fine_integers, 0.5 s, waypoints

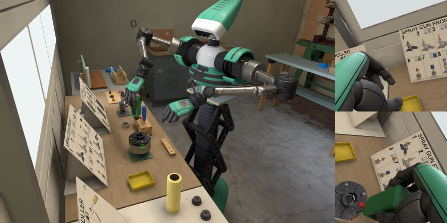R 509 -40 303, 2 -4 -100, 91 42 0, 36, tips 19 21 125, 22 71 126, 3 73 126, -14 72 121, -28 67 109. L 506 225 320, 26 -38 -89, -95 5 -30, 13, tips 15 -27 124, 15 -67 126, 7 -43 74, -10 -41 66, -22 -39 60. Base. Camera 1074 959 832, -55 -71 -45, -80 60 3
50896,-4050,30310,16682,26199,-402,3638,1853,2078,12461,2210,7132,12612,343,7300,12612,-1429,7165,12118,-2797,6734,10925,50645,22484,32038,19920,-22343,7289,1273,1490,-2718,12445,1532,-6657,12563,653,-4326,7421,-962,-4067,6572,-2150,-3905,5998,0,0,0

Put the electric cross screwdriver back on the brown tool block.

50727,-3871,33143,15925,26658,-364,2094,1934,5870,11056,2016,5012,11904,461,6028,12209,-1226,6725,12029,-2789,6722,10923,50485,22521,32061,19921,-22348,7308,1292,1474,-2754,12412,1468,-6699,12535,567,-4334,7388,-964,-4066,6536,-2115,-3910,6019,2,5,2
